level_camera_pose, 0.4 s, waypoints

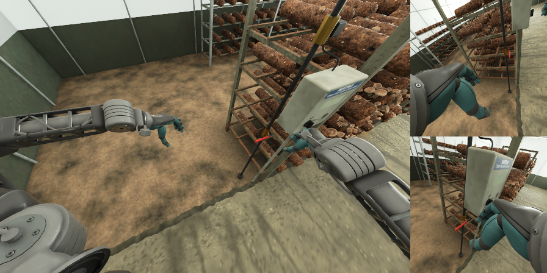R 316 422 276, -22 92 33, 71 -8 70, 49, tips 15 16 124, 21 79 125, 4 81 125, -12 80 122. L -128 456 334, 21 97 -9, -53 4 -85, 70, tips 15 -5 124, 21 -89 125, 4 -91 125, -12 -91 122. Base. Camera 1487, 0 81 59, 100 0 0
R579605319478592533571492570049t500500500i500500500m500500500r500500500 L468614333521597491447504415070t500500500i500500500m500500500r500500500 B500500500

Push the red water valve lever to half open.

R592607317468580551576490564050t500498500m500499500 L488629338532594489453505412055t500492500i500508500m500508500r500508500
